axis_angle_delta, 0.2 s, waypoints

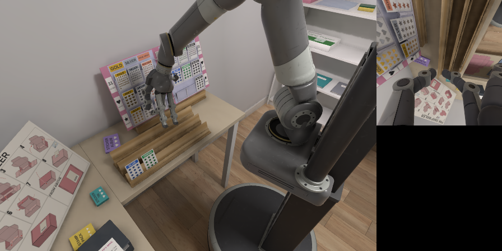R 573 154 982, 22 34 -92, -97 20 -15, 12, tips 0 -19 176, 30 123 159, 0 16 179, -30 124 157. Base. Camera 7 639 1558, 44 -58 -68, -81 -59 -3

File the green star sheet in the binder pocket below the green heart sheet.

position: -2.1 4.4 -2.3; rotation: 0.34 0.94 -0.02 3.3; gripper: 1.2; thumb: 0.0 0.0 0.0; index: 0.0 0.2 -0.2; middle: 0.0 0.0 0.0; ring: 0.0 0.0 0.0
base: 0.0 0.0 0.0
